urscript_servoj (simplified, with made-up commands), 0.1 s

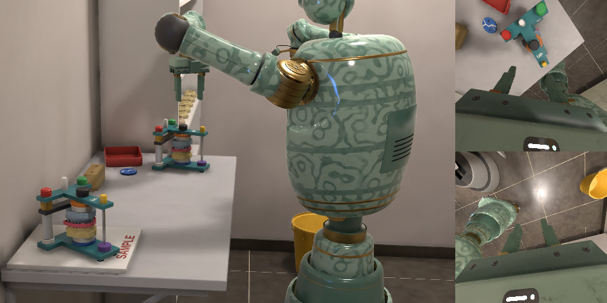R joints 98 72 -77 116 141 -126 60, 416 -351 1041, -1 1 -100, 49 -87 -2, 40. L joints 127 38 -107 104 145 -104 71, 465 168 1086, -1 0 -100, -40 -92 0, 60. Torso joints 308. Base. Camera -849 1653 1486, 59 -76 -28, -78 -62 3
right: servoj([1.7018, 1.2587, -1.3436, 2.0241, 2.4524, -2.1971, 1.0415])
right: rq_move(162)
left: servoj([2.2171, 0.6584, -1.8753, 1.8189, 2.5261, -1.8072, 1.2365])
left: rq_move(115)
set_torso([0.308])
set_base([0.000, 0.000, 0.0000])

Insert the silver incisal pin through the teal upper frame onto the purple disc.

left: servoj([2.2190, 0.6561, -1.8764, 1.8103, 2.5301, -1.8139, 1.2332])
set_base([0.000, 0.000, -0.0002])
